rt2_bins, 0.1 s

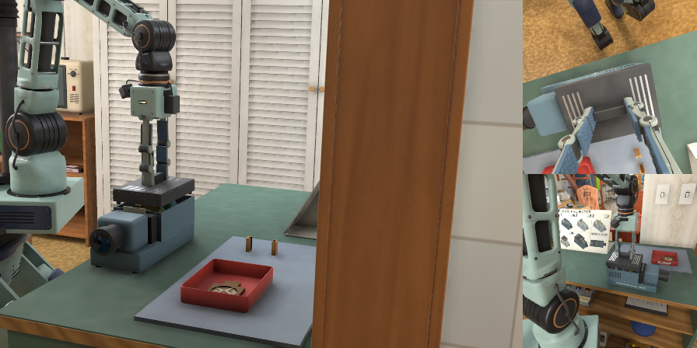R 346 -230 162, 1 0 -100, 36 93 1, 49. Camera 514 -1510 436, 4 98 -21, 100 -4 3

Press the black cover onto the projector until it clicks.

0 128 128 125 128 128 128 183
